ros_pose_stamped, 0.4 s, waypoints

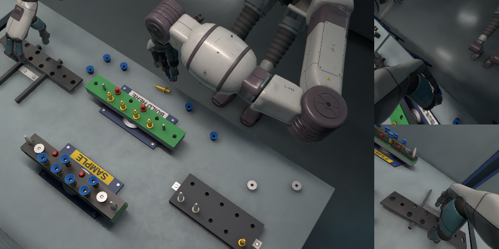R 790 -416 79, 0 0 -100, 100 5 0, 71, tips 22 12 154, 30 104 155, 6 104 155. L 582 -25 69, 16 42 -89, 23 87 44, 7, tips 22 -39 152, 24 -77 154, 9 -56 79. Base. Camera 1088 429 1058, -36 -27 -89, -63 78 2
right_pose: {position: {x: 0.7900, y: -0.4157, z: 0.0786}, orientation: {x: -0.690, y: -0.723, z: 0.001, w: 0.000}}
right_gripper: {position: 0.0711}
right_thumb: {thumb_x: 0.0216, thumb_y: 0.0121, thumb_z: 0.1535}
right_index: {index_x: 0.0296, index_y: 0.1036, index_z: 0.1548}
right_middle: {middle_x: 0.0055, middle_y: 0.1036, middle_z: 0.1546}
left_pose: {position: {x: 0.5821, y: -0.0245, z: 0.0690}, orientation: {x: 0.130, y: 0.965, z: 0.223, w: 0.053}}
left_gripper: {position: 0.0071}
left_thumb: {thumb_x: 0.0216, thumb_y: -0.0386, thumb_z: 0.1524}
left_index: {index_x: 0.0237, index_y: -0.0765, index_z: 0.1540}
left_middle: {middle_x: 0.0087, middle_y: -0.0558, middle_z: 0.0790}
base: {forward: 0.0000, left: 0.0000, turn_left: 0.000}

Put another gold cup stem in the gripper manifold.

right_pose: {position: {x: 0.7902, y: -0.4155, z: 0.0785}, orientation: {x: -0.690, y: -0.723, z: 0.002, w: 0.000}}
right_gripper: {position: 0.0710}
right_thumb: {thumb_x: 0.0216, thumb_y: 0.0117, thumb_z: 0.1535}
right_index: {index_x: 0.0296, index_y: 0.1039, index_z: 0.1548}
right_middle: {middle_x: 0.0055, middle_y: 0.1034, middle_z: 0.1546}
left_pose: {position: {x: 0.5977, y: 0.0103, z: 0.0755}, orientation: {x: 0.007, y: 0.983, z: 0.177, w: 0.043}}
left_gripper: {position: 0.0000}
left_thumb: {thumb_x: 0.0224, thumb_y: -0.0456, thumb_z: 0.1505}
left_index: {index_x: 0.0246, index_y: -0.0701, index_z: 0.1522}
left_middle: {middle_x: 0.0087, middle_y: -0.0553, middle_z: 0.0792}
base: {forward: 0.0001, left: 0.0000, turn_left: 0.000}
